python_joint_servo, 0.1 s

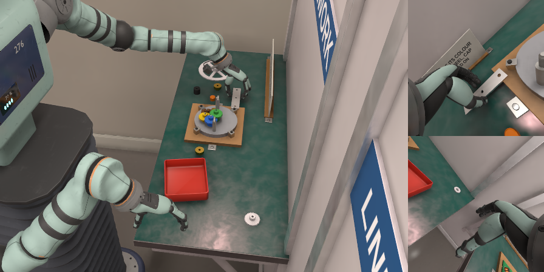R joints 17 14 -22 126 49 -118 58, 408 -114 163, 0 0 -100, 96 26 0, 81, tips 13 -10 103, 18 89 104, 3 90 105. L joints 12 45 5 65 74 -57 0, 467 534 24, 1 -10 -99, -99 -11 0, 31, tips 13 -18 104, 20 -62 105, 6 -62 106. Torso joints 334. Base. Camera 614 -592 928, -16 70 -70, 97 23 1
right.servo_j([0.294, 0.239, -0.382, 2.191, 0.854, -2.063, 1.020])
right.gripper.move(0.081)
right.move_thumb(0.013, -0.010, 0.103)
right.move_index(0.018, 0.089, 0.104)
right.move_middle(0.003, 0.090, 0.105)
left.servo_j([0.210, 0.785, 0.081, 1.136, 1.287, -1.003, 0.006])
left.gripper.move(0.031)
left.move_thumb(0.013, -0.018, 0.104)
left.move_index(0.020, -0.062, 0.105)
left.move_middle(0.006, -0.062, 0.106)
torso.move(0.334)
base.move(0.000, 0.000, 0.000)

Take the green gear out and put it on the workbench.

right.servo_j([0.293, 0.239, -0.382, 2.192, 0.854, -2.063, 1.020])
left.servo_j([0.169, 0.825, 0.083, 1.275, 1.278, -1.071, 0.133])
left.gripper.move(0.034)
left.move_thumb(0.013, -0.016, 0.104)
left.move_middle(0.006, -0.063, 0.105)
